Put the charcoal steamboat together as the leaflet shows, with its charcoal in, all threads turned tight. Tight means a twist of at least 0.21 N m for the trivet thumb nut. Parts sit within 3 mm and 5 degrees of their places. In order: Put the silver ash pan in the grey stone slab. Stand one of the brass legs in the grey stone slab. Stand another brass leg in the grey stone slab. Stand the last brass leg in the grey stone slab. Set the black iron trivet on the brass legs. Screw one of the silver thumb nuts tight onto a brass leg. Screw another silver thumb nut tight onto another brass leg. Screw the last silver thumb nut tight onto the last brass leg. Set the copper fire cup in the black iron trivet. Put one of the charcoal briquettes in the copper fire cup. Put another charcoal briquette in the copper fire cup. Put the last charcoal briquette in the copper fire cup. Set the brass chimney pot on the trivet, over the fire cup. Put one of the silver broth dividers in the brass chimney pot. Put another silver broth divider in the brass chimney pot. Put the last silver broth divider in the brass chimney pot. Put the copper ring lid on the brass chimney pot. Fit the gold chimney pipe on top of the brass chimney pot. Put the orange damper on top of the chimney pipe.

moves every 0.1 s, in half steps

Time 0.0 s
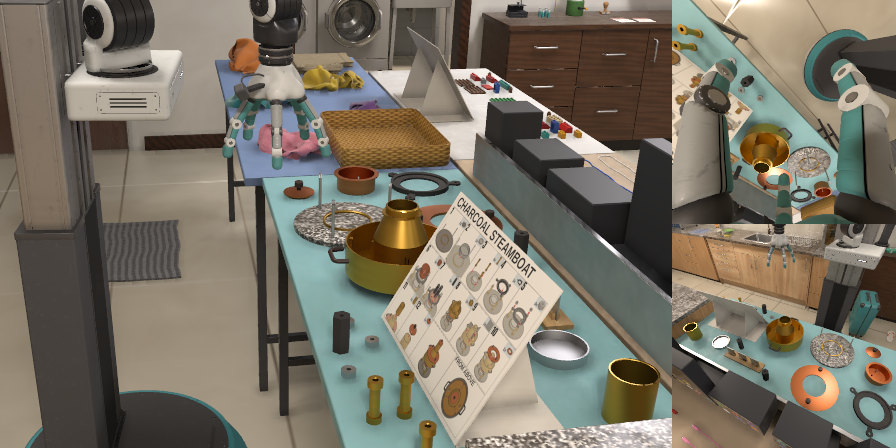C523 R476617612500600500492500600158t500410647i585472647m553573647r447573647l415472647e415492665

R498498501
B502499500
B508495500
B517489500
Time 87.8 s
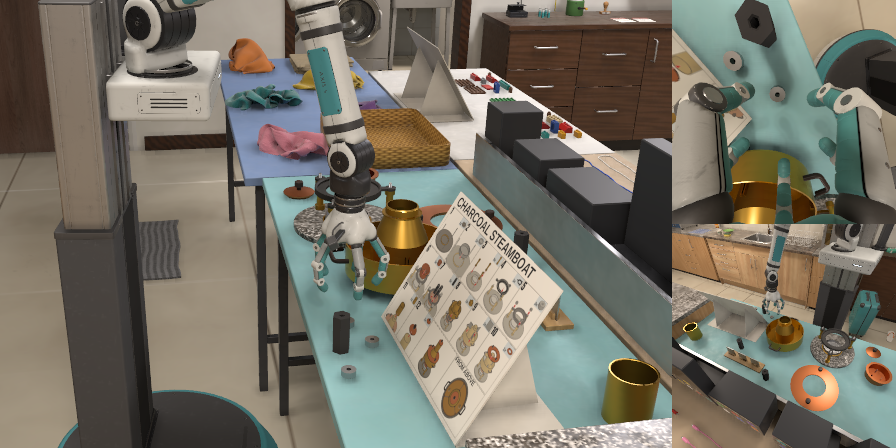C523 R510690621500600501469499595098t500436647i551484647m532544647r469543647l449483647e477534642

R502570462497490499500t500510500i489503500m493490500r507490500l511504500
R500554485t500510500i489503500m493490500r507490500l511504500
R499538498t500510500i488504500m493490500r507490500l511504500
R499518503t500510500i489504500m493490500r507490500l511504500
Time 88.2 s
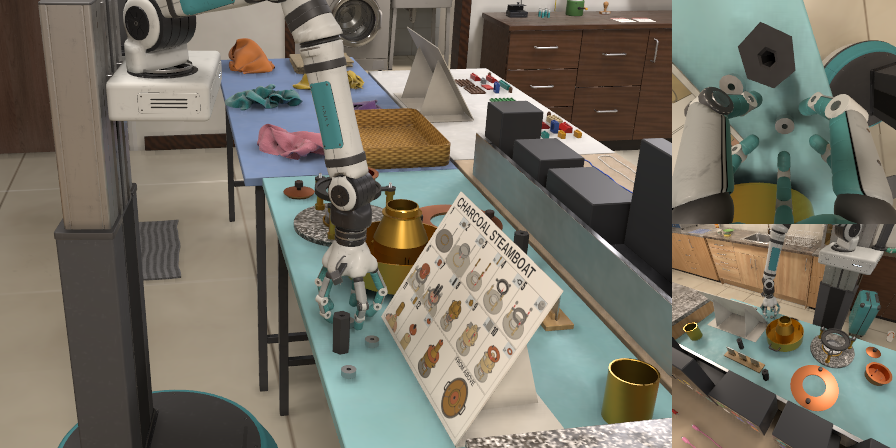C523 R510702615500600501465499594075t500447647i540487647m525534647r476533647l460487647e479545637

Rt500511500i489504500m493491500r507491500l512504500
R498498501t500511500i495502500m497496500r503495500l505501500
Rt500512500i495501500m497496500r503496500l505501500
Rt500511500i497501500m498497500
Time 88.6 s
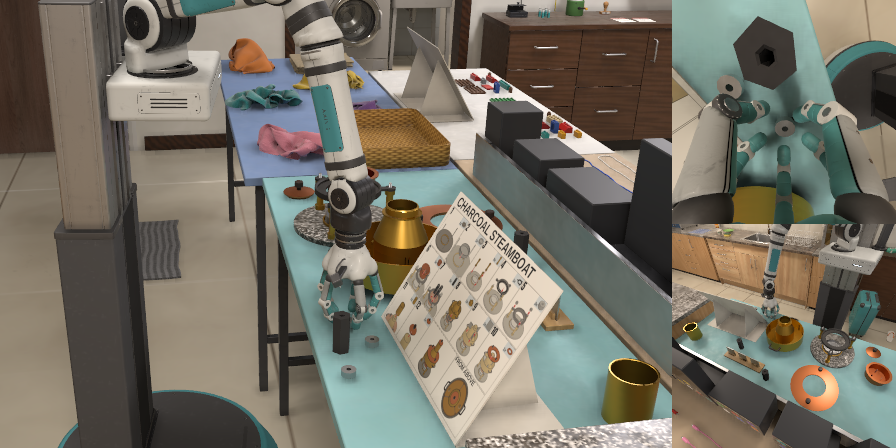C523 R510703616500600500465500594050t500462647i529491647m519525647r482524647l471490647e480546637

Rt500506499i498500499m499499499r501498499
Rt500504498i492503497m494493497r505494497l508503497
Rt500502500i499500500m499499500r500500499l501500500
Ri501500500m500501500r500501500
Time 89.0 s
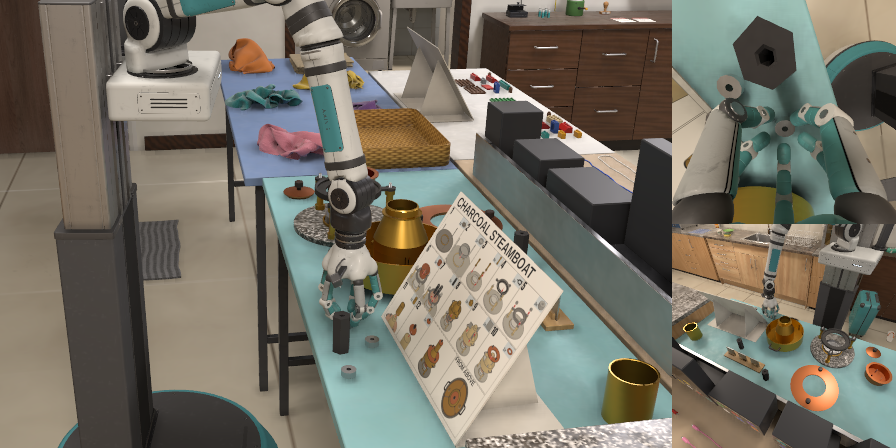C523 R510703616500600500465500594038t500469646i523492645m515521645r486520645l476492645e480546637

Rt500505499i495502498m497496498r504495498l506502498
R499498503t500512495i485505493m491487493r509487493l515505492
R498498505t500502500i502499501m501501501r499502501l498500500
hold
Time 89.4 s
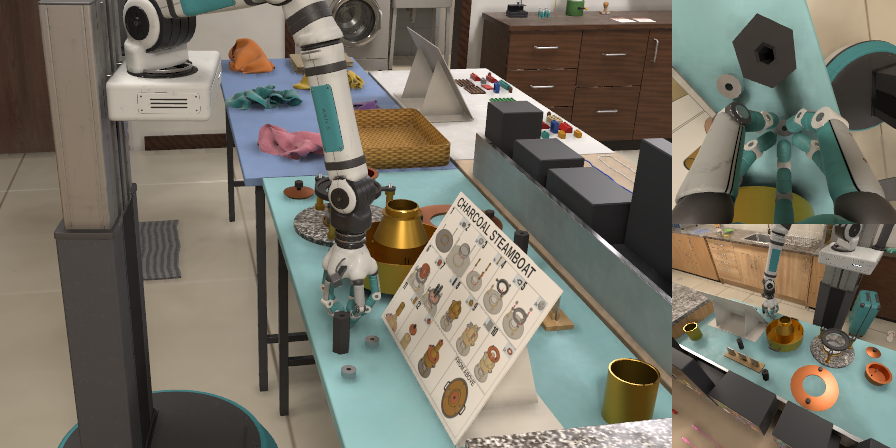C523 R510703616500600500465500594022t500477643i516495642m510514642r490514642l484495642e480546638

hold
Rl495498502
hold
R498500501500496500500t500502500i497501500m498498500r501498500l502500500
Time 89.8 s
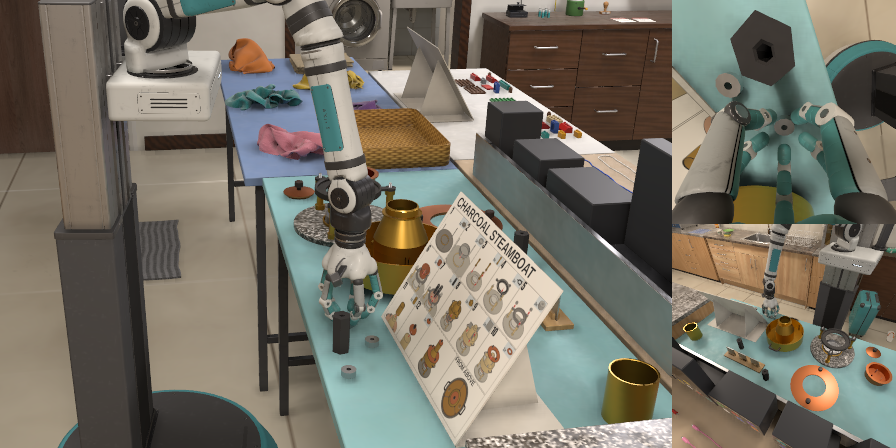C523 R510703616500600500465500594039t500472646i526491646m516522646r484522646l474492646e480546638

R499506503500490500500t500504500i496502500m497496500r502496500l504501500
R499512503499488498500i496502500
R499520503499492498500t500504500i496502500m497496500r502496500l504501500
R498520501t500504500i495501500m497496500r503496500l504501500
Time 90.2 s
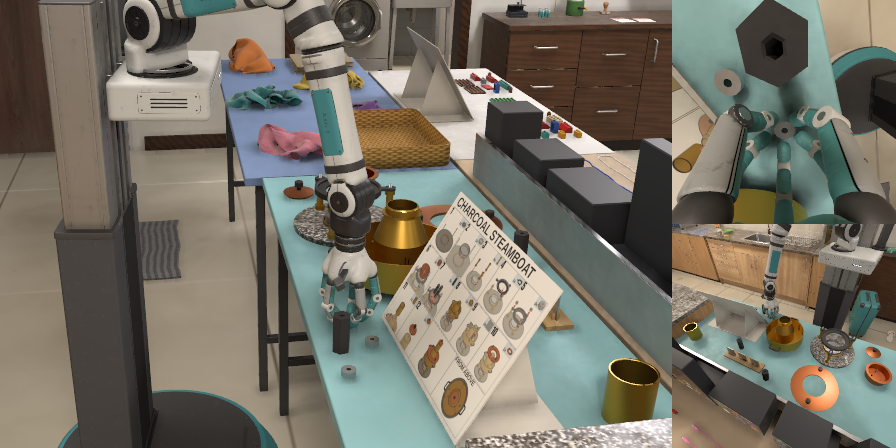C523 R511705616500600500459500591031t500476646i523493646m514519647r486519646l477492646e481548637

Rt500504500i495501500m497496500l504501500
R500500500500500500500t500504500i495501500m497496500r503496500l504502500
Rt500499500i495502500m500499500r503496500l504502500
R498498501t500501500i499500500m499498499r501499500l500501500
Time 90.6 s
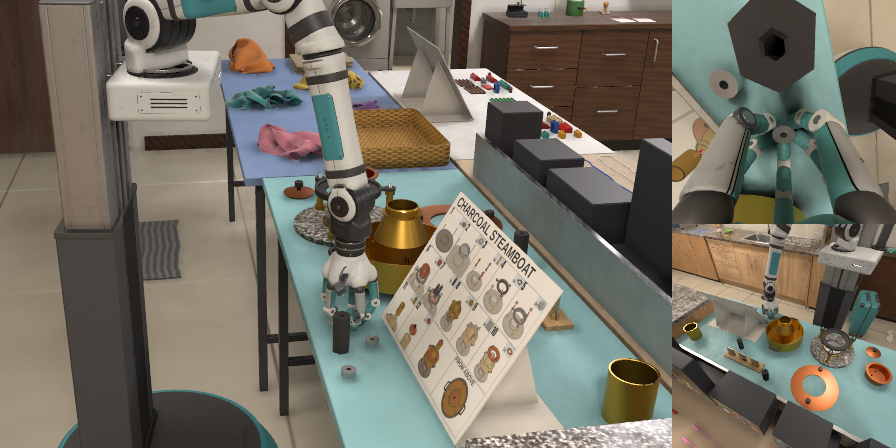C523 R511708616500600500458500591025t500479647i519494647m511517648r488516647l481494647e481549637

Rt500504498i495502497m496494497r503496497l504501498
Rt500508496i490503494m493490494r506493494l509503495
Rt500510495i487505492m492488493r508490493l512504493
Ri488504493l511504494
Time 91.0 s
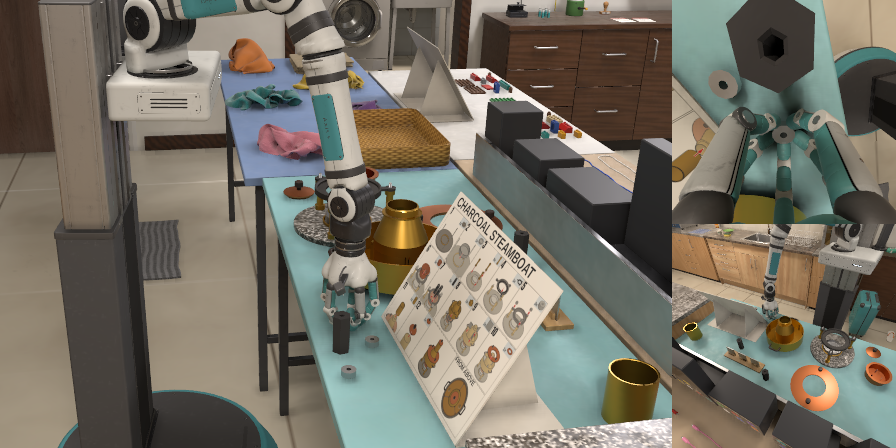C523 R511708616500600500458500591022t500480646i518494647m510516647r489515646l482494646e481550637

R498488501t500508496r506491494
R498470501
R498448512500496500500
R494428533500490500500
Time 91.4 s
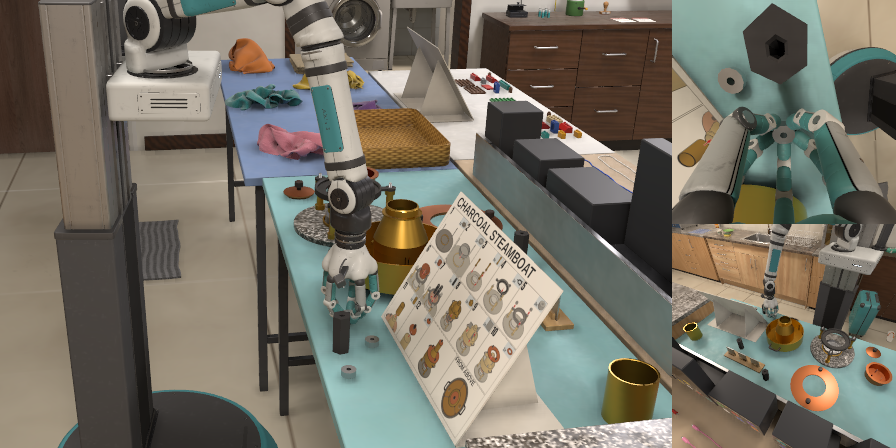C523 R511704616500600500458500591022t500480646i517494646m510516647r489515646l482494646e480544638

R493422561500482500500
R491428588500472500500
R491440608500466500500
R489448615500464500500
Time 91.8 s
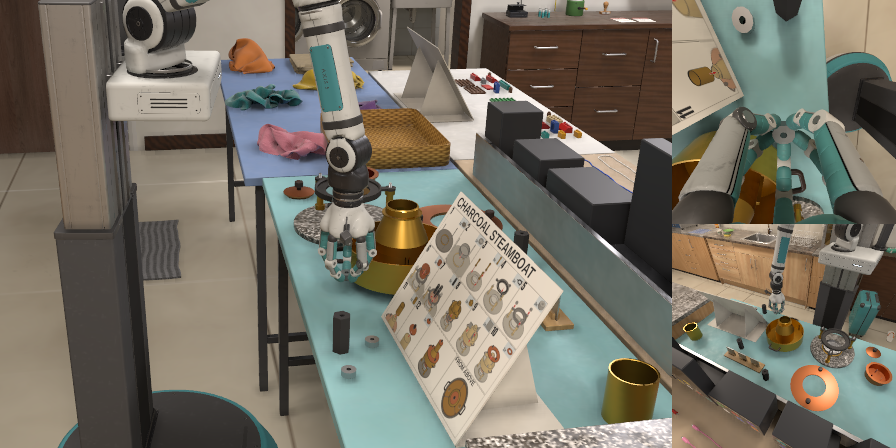C523 R509687634501600500441501581022t500480646i517494646m510516647r489515646l482494646e478529651

R488456618501462502500
R486462618503458501500
R487464620502456499500
R487466620502456499500
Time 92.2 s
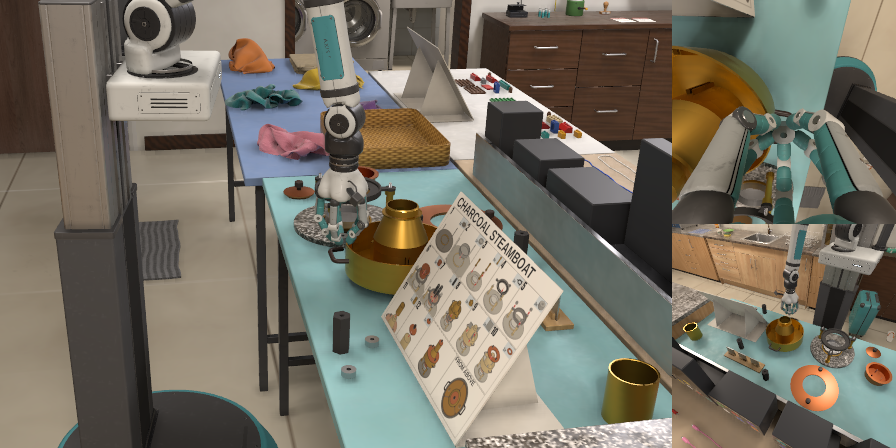C523 R507679659500600500420500560022t500480646i517494646m510516647r489515646l482494646e478519668

R490470621500454500500
R490474621501452502500
R488476622503452501500
R488480622503452501500
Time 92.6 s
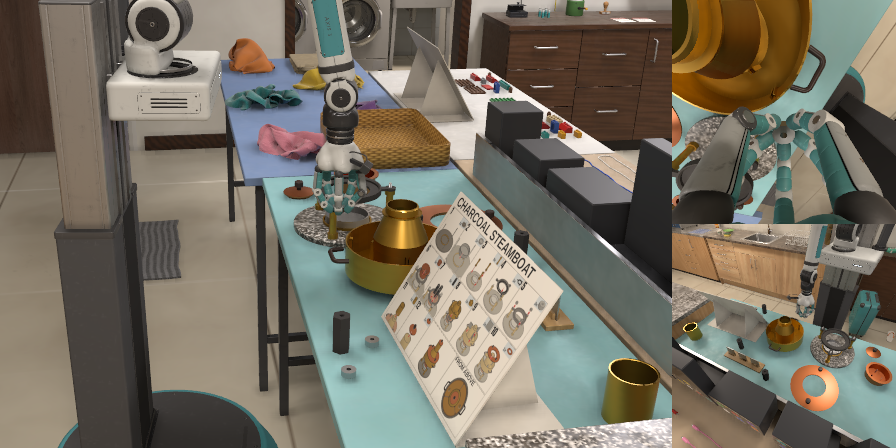C523 R505673685500600500404500529022t500480646i517494646m510516647r489515646l482494646e475513686

R489484619502452499500
R489492615502452499500
R490502602502458499500m494488493r505491495l510503495
R494516578503470501500
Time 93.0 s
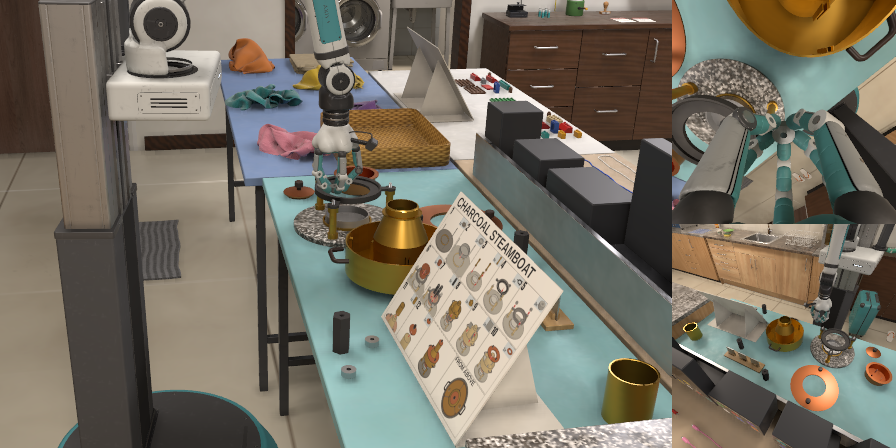C523 R502672710500600499400500495022t500480646i517494646m510515647r489515646l482494646e472512702

R495528550503482501500
R498534520
R499526503502498499500
R499512498
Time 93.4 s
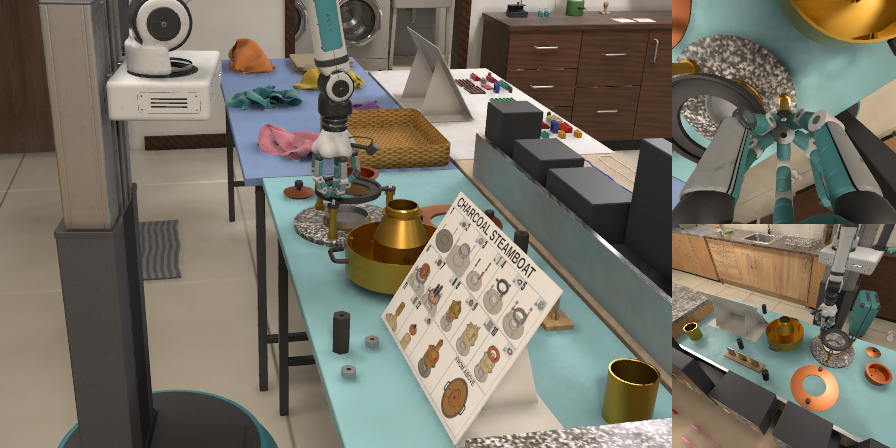C523 R502678717500600500401500487022t500480646i517494646m510515646r489515646l482493646e475517707

hold
hold
R499498498
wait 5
R498498496
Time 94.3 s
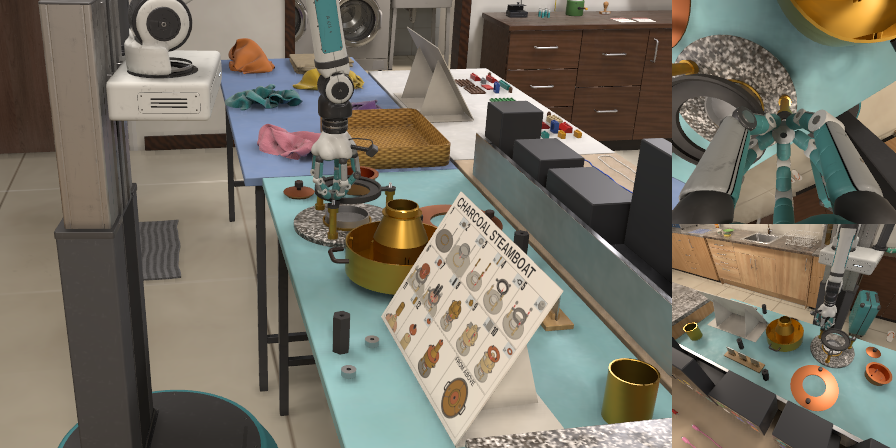C523 R502678717500600501401500487022t500480646i517494646m510515646r489515646l482493646e476518707

R498498494
hold
hold
hold
Rm495488493
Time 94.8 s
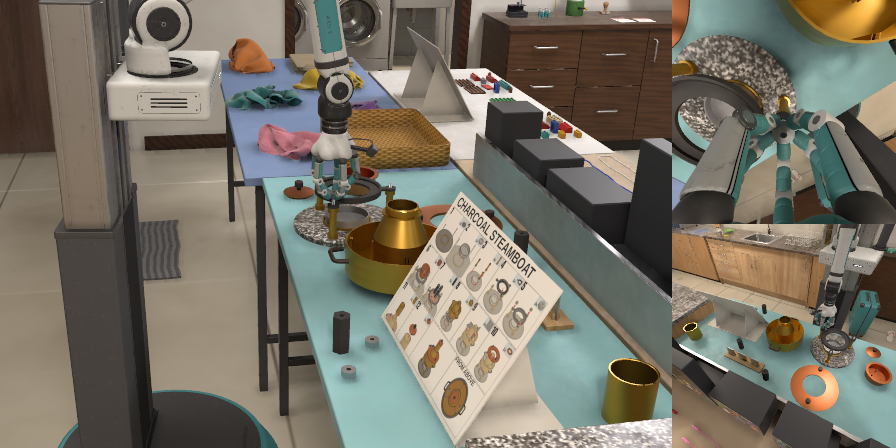C523 R502678716500600501401500487022t500480646i517494646m510515646r489515646l482493646e476518707

R499502498
R498506496
R497506497
R497506497
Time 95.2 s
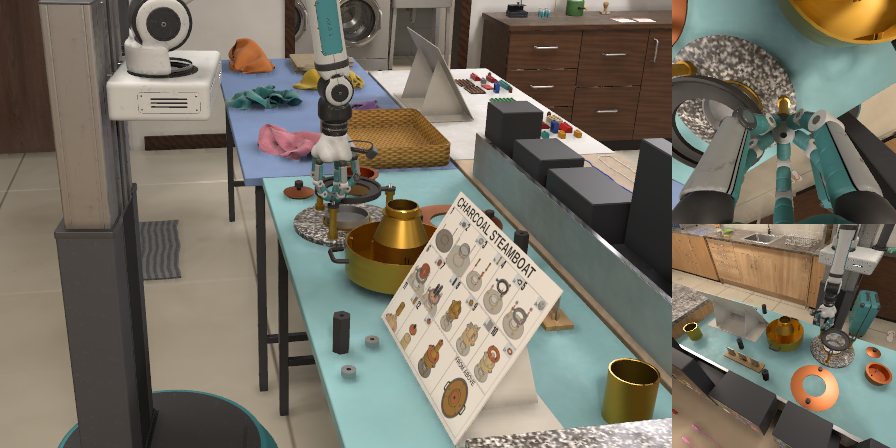C523 R502680716500600501401500487022t500480646i517494646m511515646r489515646l482493646e477518707

R497506499
R497506499
R497498499
hold
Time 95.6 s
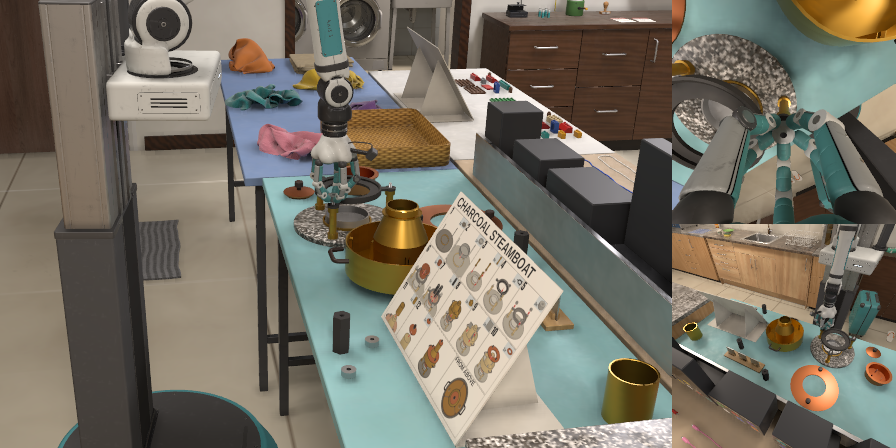C523 R502680716500600501401500487022t500480646i517494646m511515646r489515646l482493646e477519708

hold
hold
hold
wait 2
R499502498t500509496i488504493m495489494r505492496l510504494
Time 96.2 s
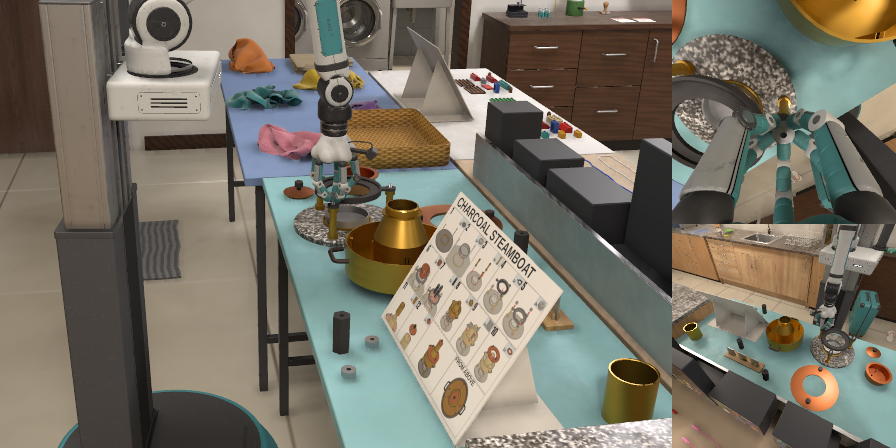C523 R502680716500600501401500487022t500480646i517494646m511515646r489515646l482493646e477519708

R499504498
R499504498
R499502498
R499502498
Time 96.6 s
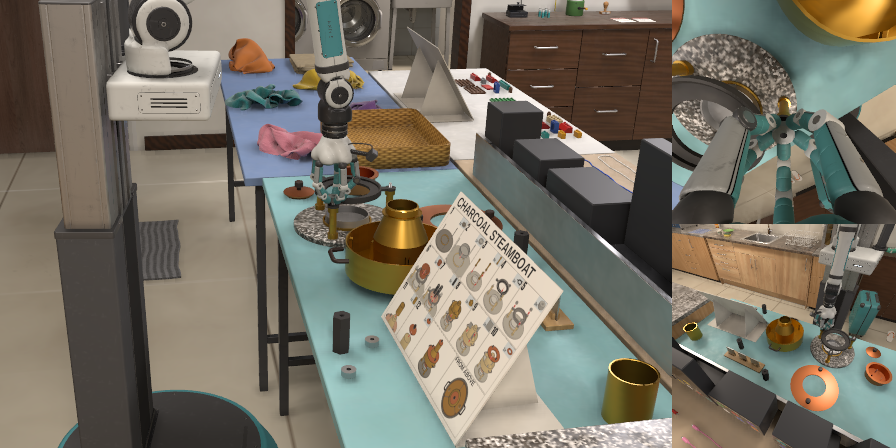C523 R502681716500600501401500487022t500480646i517494646m511515646r489515646l482494646e478520708

R499504498
R499504498
R499504498
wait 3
R498500496
R497498499
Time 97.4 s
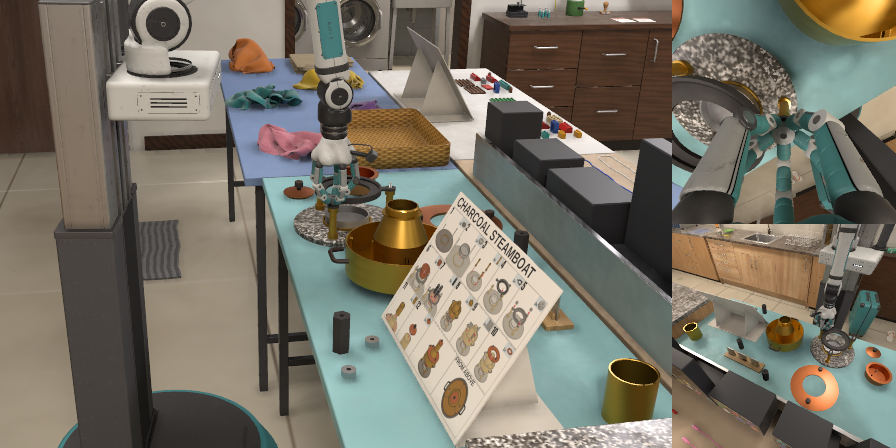C523 R502682716500600501401500487022t500480646i517494646m510515646r489515646l482494645e478520708

R497500499
R499498498
R501498497i489504494r505490495l511502495
R502500499
R500500500
R500502500
R502502499
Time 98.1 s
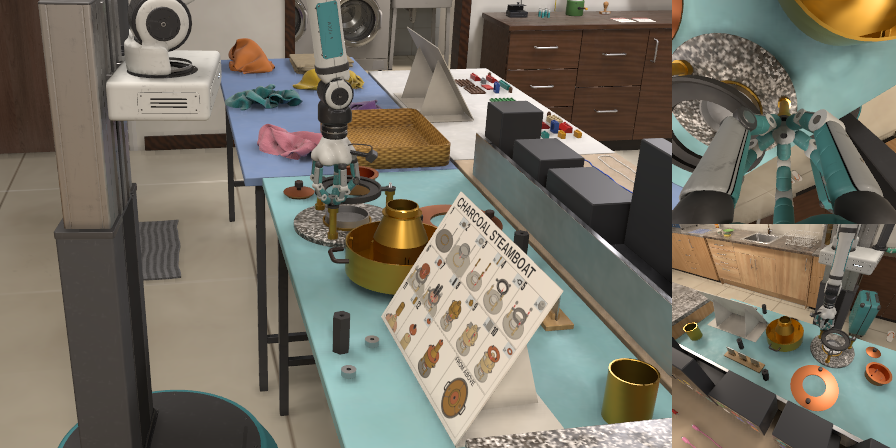C523 R502682717500600500401500487022t500481646i517494646m511516646r489515646l482494646e478520708

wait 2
R503500497
hold
R500500496
R498502496
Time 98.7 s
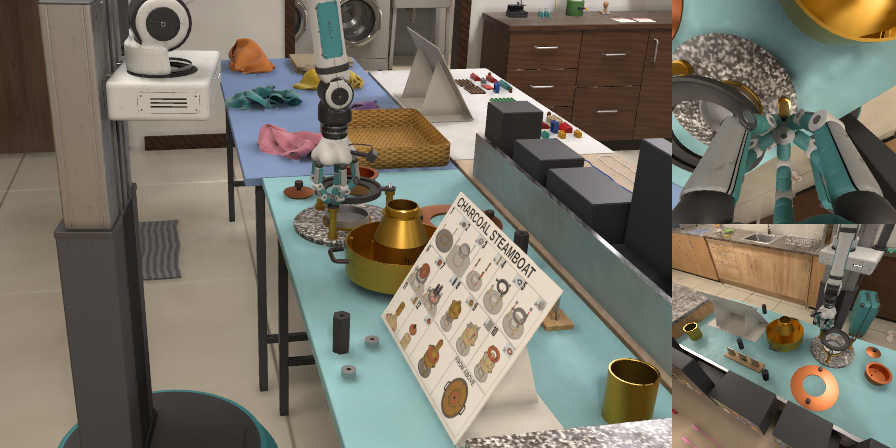C523 R502682716500600500401500487022t500481646i517494646m511516646r489515646l482494646e478520708

hold
R498504496
hold
R498500494
R497500497
R497502497i490504495r506490494l511503494
R497504497
hold
R497504497
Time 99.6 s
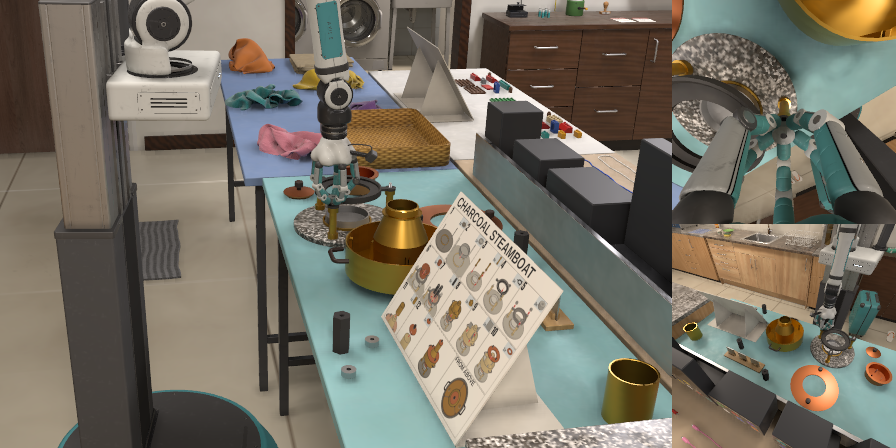C523 R502682717500600501401500487022t500480646i517494646m511515646r489515646l482494646e478520708

R496504495
R494502496
hold
R495500498
R493498499
hold
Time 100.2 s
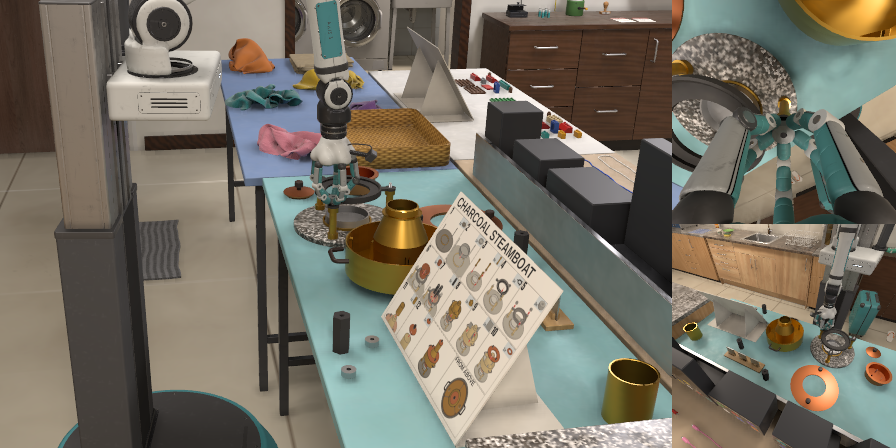C523 R502682717501600501401501487022t500480646i518494646m511515646r489515646l482493646e478520708

R496496500
hold
R497500497
R497502497
R497504499t500510495i489505494m495490495r504491495l510504495
R497506499
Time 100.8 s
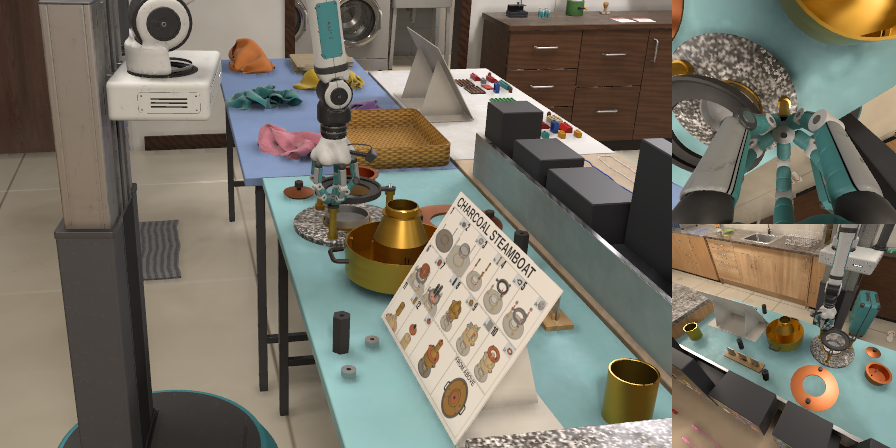C523 R502682717500600500401501487022t500480646i518494646m511515646r489515646l482493645e478520708

R497508499
R497506499
R500502500
hold
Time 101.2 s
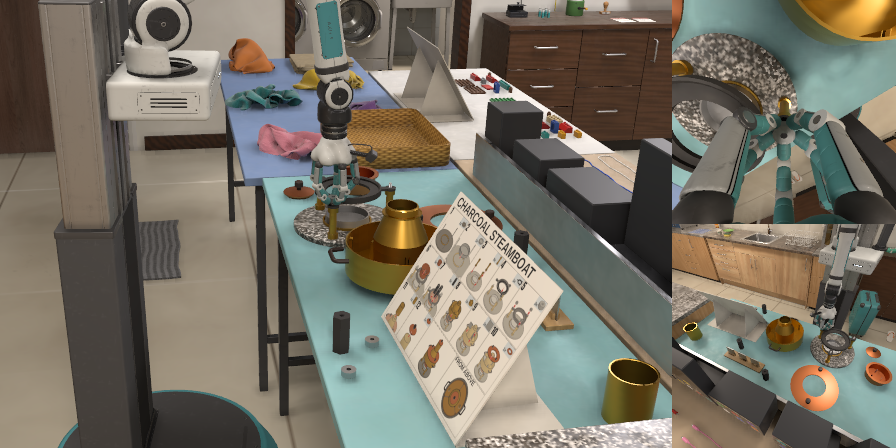C523 R502682717500600500401500487022t500481646i518494646m511516646r489515646l482494645e478520708

hold
R499502498
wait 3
R503500497
R504500498
R503498497
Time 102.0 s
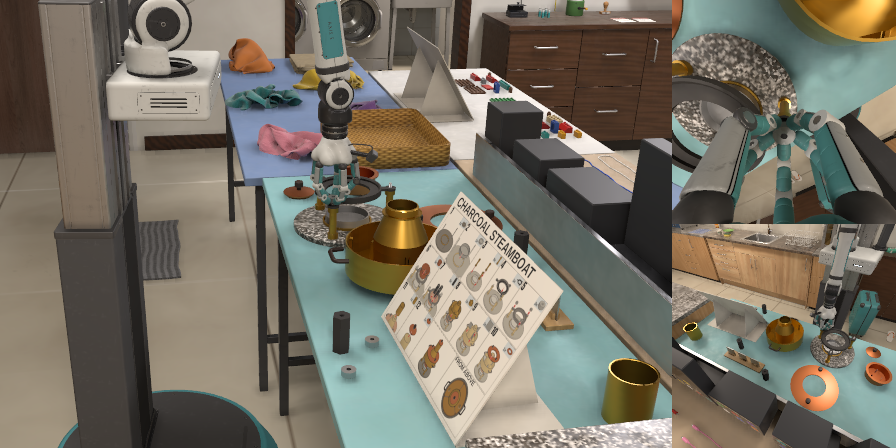C523 R502682717500600500401500487022t500481646i517495646m511516647r489516646l482494646e478520708

Rm495488494r505489494l510502495
R501500497
R499500498
R499502498
hold
R501504497
R502502495
R501500493
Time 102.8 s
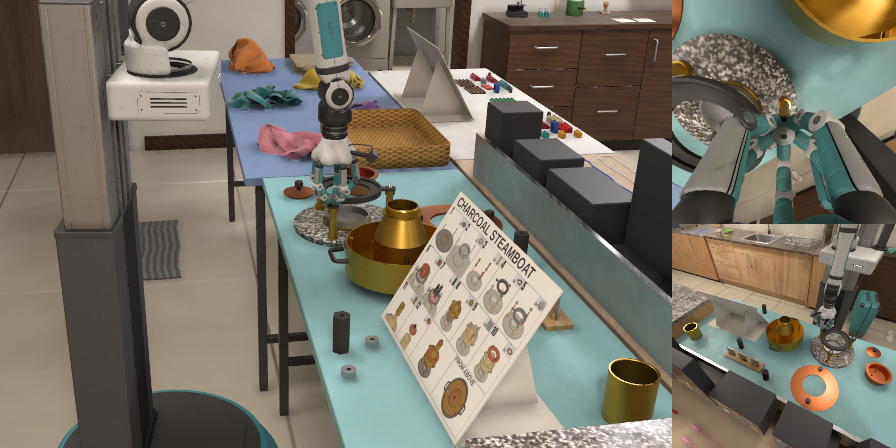C523 R502682716500600500401500487022t500481646i517495646m510516646r488515646l482494646e478520708

R499500498i491503495l511503494
hold
R497502499
R499504498
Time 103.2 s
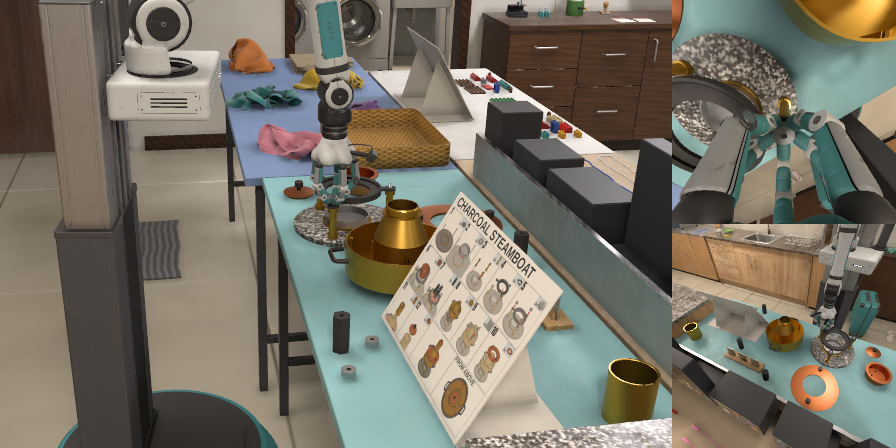C523 R502682717500600501401500487022t500481646i517495646m510516646r488515646l482494645e478520708

R499504498
R498504496
R498502494
R497500493
R497500493
R495498493i491503496r507490494
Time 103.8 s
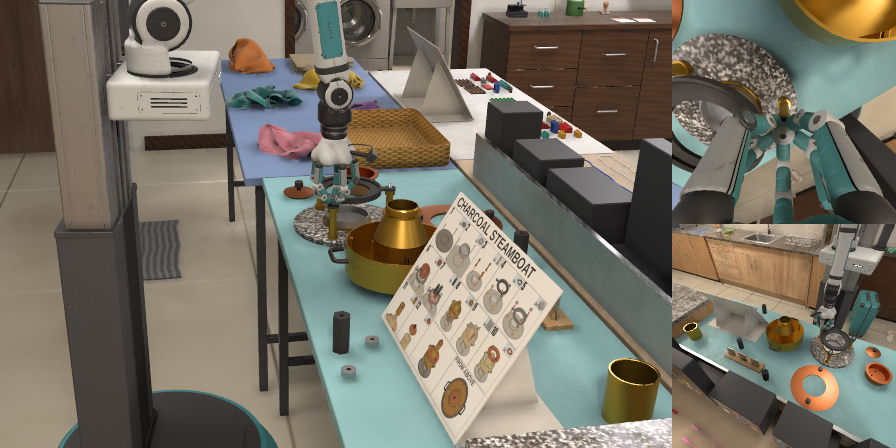C523 R502682716500600501401500487022t500481646i517495646m510516646r488515646l481494646e478520708

R495498498
R495502498
hold
R497504497
R497506497
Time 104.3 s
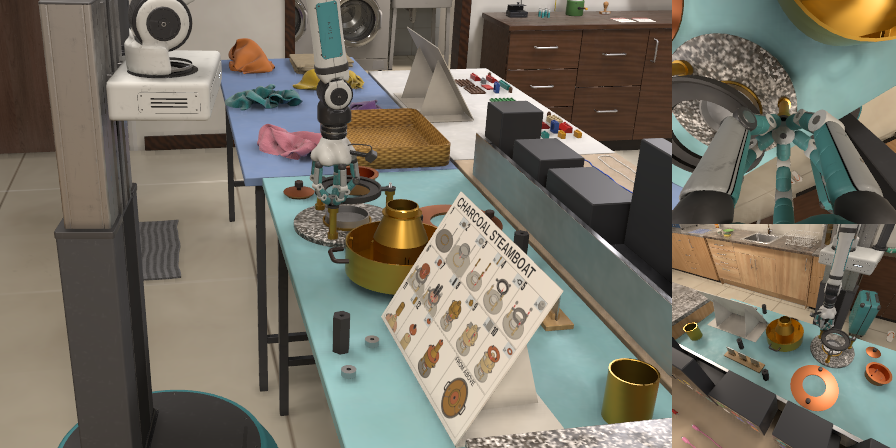C523 R502682716500600501401500487022t500480646i517494646m510515646r488515646l482493645e478520708

R495504498
R492502497
R491500495
hold
R493498499r506491495l510505495
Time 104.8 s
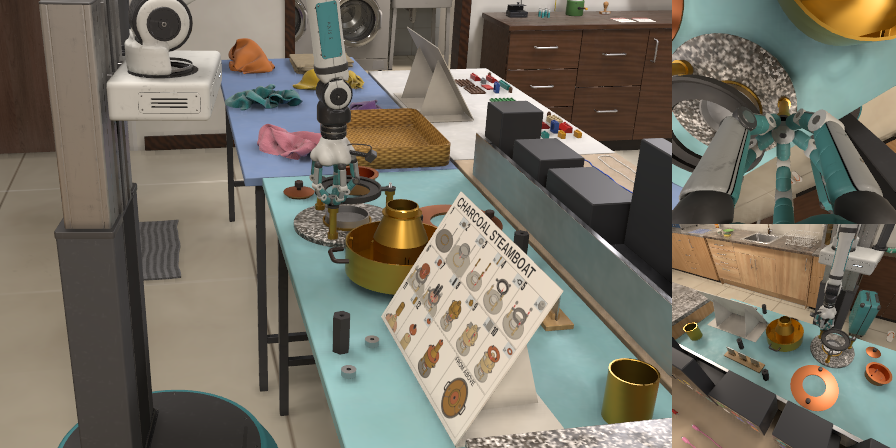C523 R502682716501600501401501487022t500480646i517494646m510515646r489514646l482493645e478520708

R494500500
R496502500
R496504500
hold
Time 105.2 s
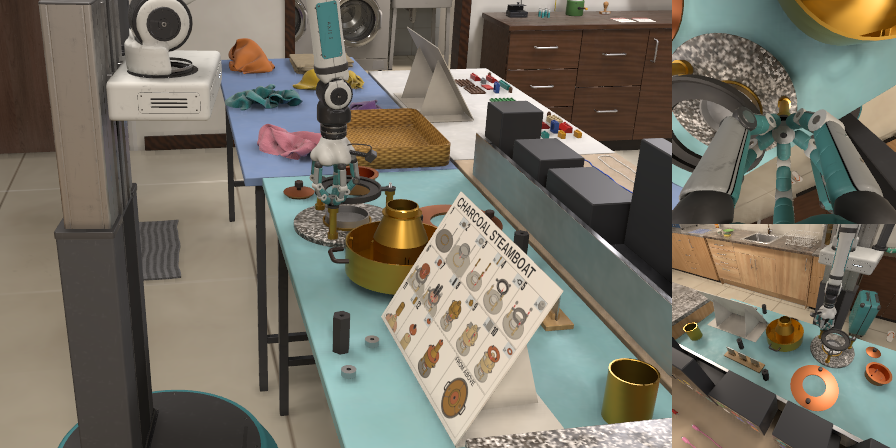C523 R502682717501600500401501487022t500480646i518494646m511515646r489514646l482493645e478520708

R495506498
R493504499
R494500500
R496502500
R497504499t500511494i489504494m495490495r504492496
hold
R497504499
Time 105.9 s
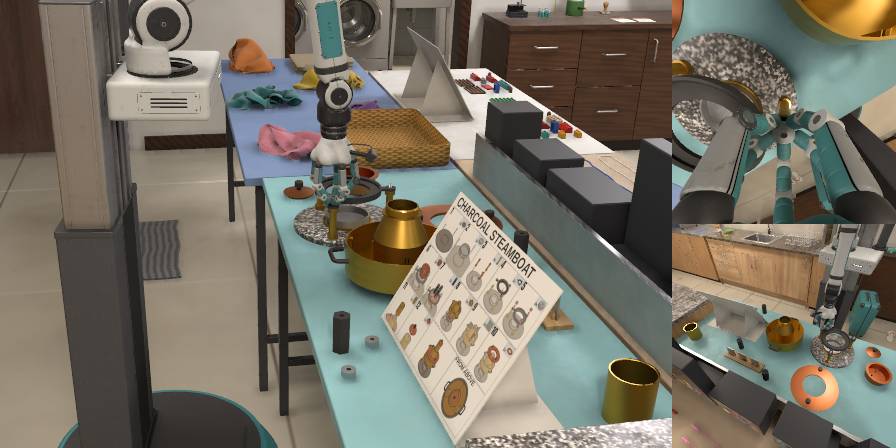C523 R502682717500600500401500487022t500480646i518494646m511515647r489515646l482494645e478520708

hold
R496502502
R495500504
hold
R496498502
R498498501
R498500501
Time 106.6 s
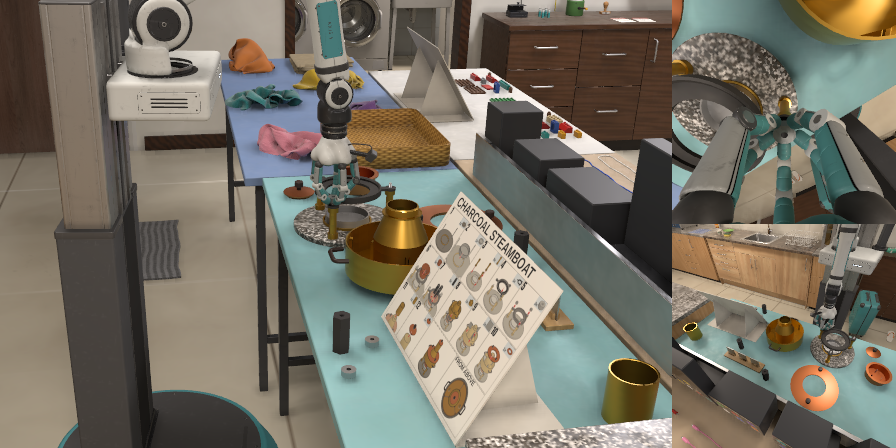C523 R502682717500600500401500487022t500481646i519494646m511515647r490515646l483494645e478520709

R498502501
R499504498
hold
R498504501
R501502502
R501500502m494488494l508504496
R499502498
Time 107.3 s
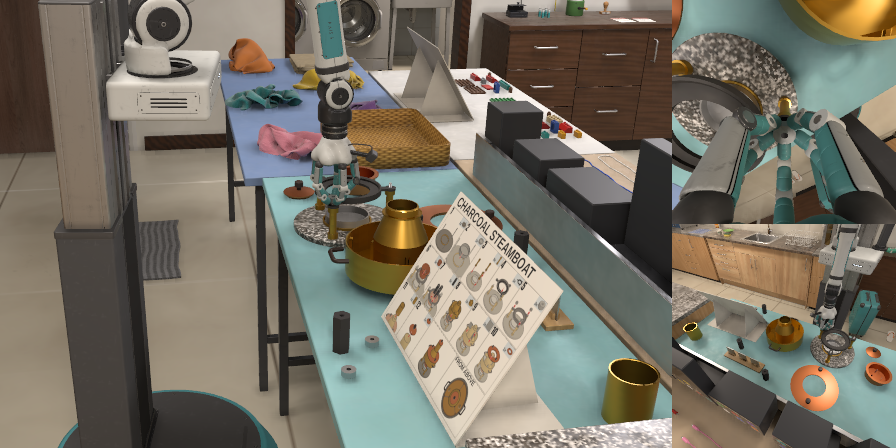C523 R502682717500600500401500487022t500481646i518494646m511516647r490515646l483494645e478520708

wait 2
R499504498
hold
R502502499
R504500500
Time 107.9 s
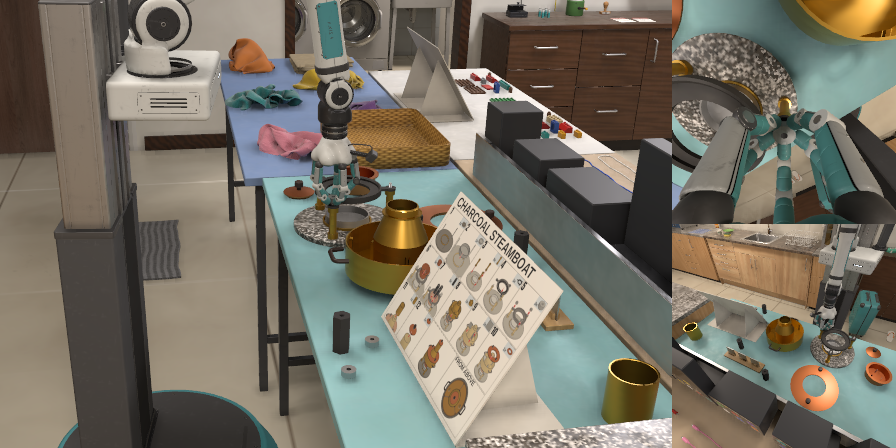C523 R502682717500600500401500487022t500481646i518494646m511516647r489515646l483494646e478520708

hold
R506498500
R504496498m494487493r505490494
R503500497
R501502497
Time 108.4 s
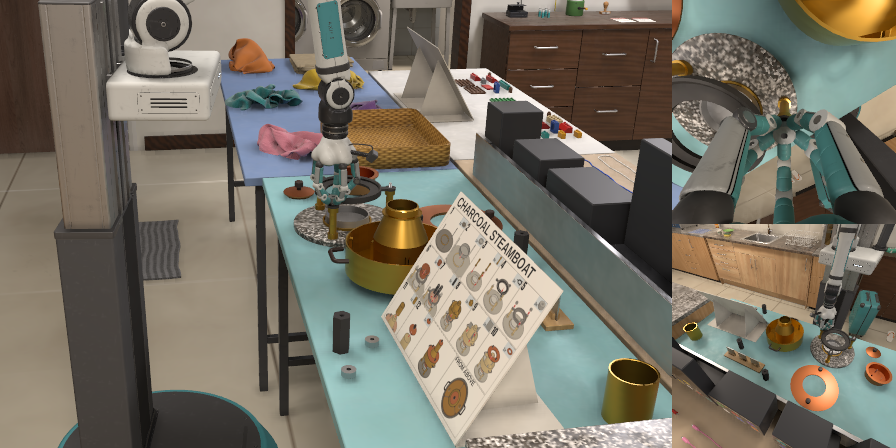C523 R502682717500600500401500487022t500481645i518495646m511516647r489516646l482494646e478520708

R501502497
R499504498
R501504497
R503500497
R507500495
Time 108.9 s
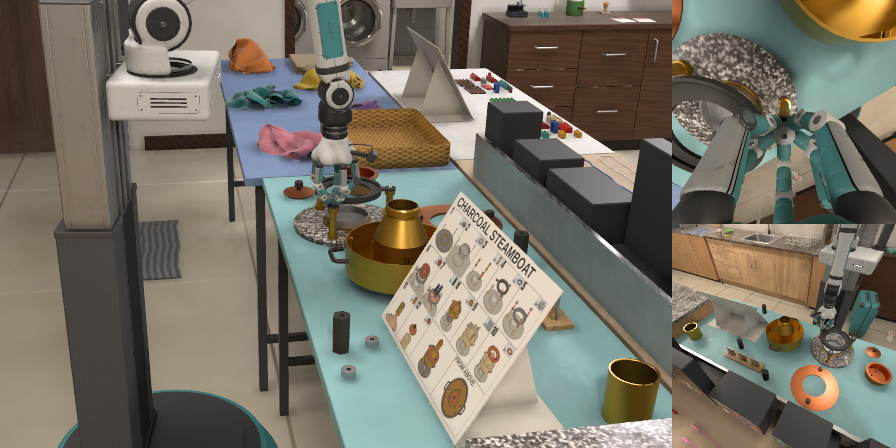C523 R502682717500600500401500487022t500481645i517495646m510516647r489516646l482494646e478520708

R507500495
R505498496
R501498497
R499500498
